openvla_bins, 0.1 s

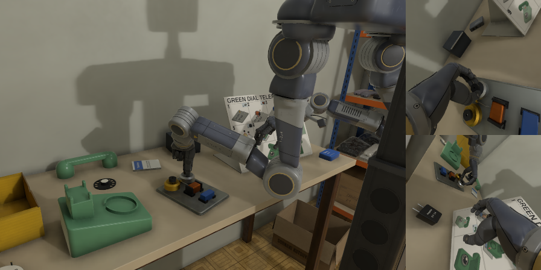R 245 33 1049, -39 82 43, -91 -25 -33, 63, tips 14 7 125, 24 85 125, 6 86 126, -9 40 66, -21 39 59. L -53 120 940, -5 94 33, 4 33 -94, 16, tips 17 -31 124, 24 -62 125, 6 -63 124, -9 -41 58, -21 -40 53. Base. Camera 489, 5 -94 -34

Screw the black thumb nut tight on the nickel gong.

128 128 128 128 128 128 168 128 128 128 128 128 128 128 128 128 128 128 128 128 128 128 128 128 128 127 151 137 6 129 133 129 128 126 128 128 126 128 128 128 128 128 128 128 128 128 128
